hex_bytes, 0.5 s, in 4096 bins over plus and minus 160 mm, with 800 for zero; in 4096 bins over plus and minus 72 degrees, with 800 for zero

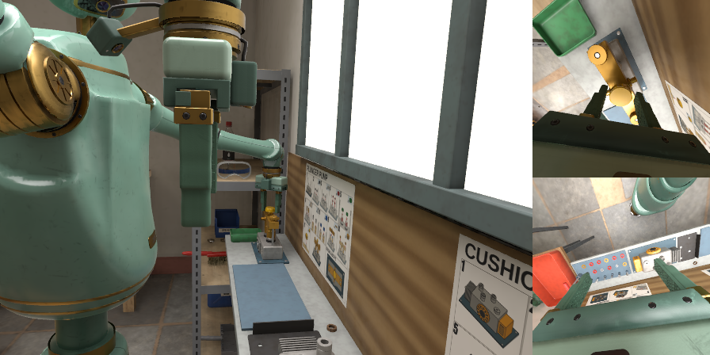R -55 65 309, 0 100 0, -10 0 99, 110. L 26 316 1258, 1 100 0, 84 -1 -54, 47. Base. Camera 480, 0 16 99, 100 -3 0

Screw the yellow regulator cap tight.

8008008008008008000007FF8097FB7FB8021A091F800800800
